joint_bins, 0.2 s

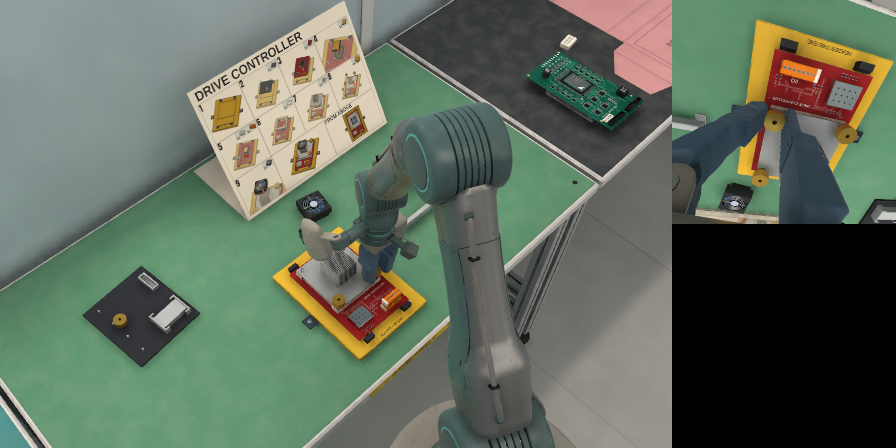R joints 21 30 121 4 29 -26, 453 -153 51, 0 4 -100, -2 100 4, 22. Torso joints 175. Base. Camera -120 407 1273, 46 -38 -80, -63 -78 1

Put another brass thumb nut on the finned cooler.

128 128 128 129 123 214 51 128 128 128 128
